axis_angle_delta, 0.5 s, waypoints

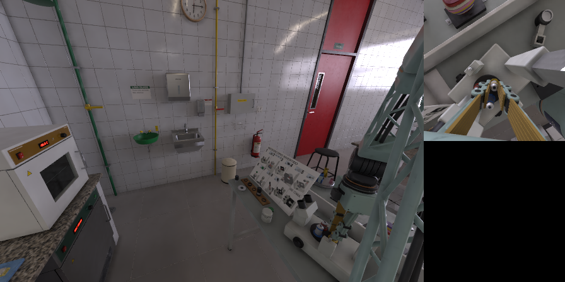R 294 -457 133, 0 0 -100, -78 63 0, 23. Base. Camera 68 180 713, 88 -30 -37, -32 -95 0

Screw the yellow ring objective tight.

position: 0.1 0.0 0.0; rotation: -0.01 -0.01 -1.00 26.1; gripper: 1.3
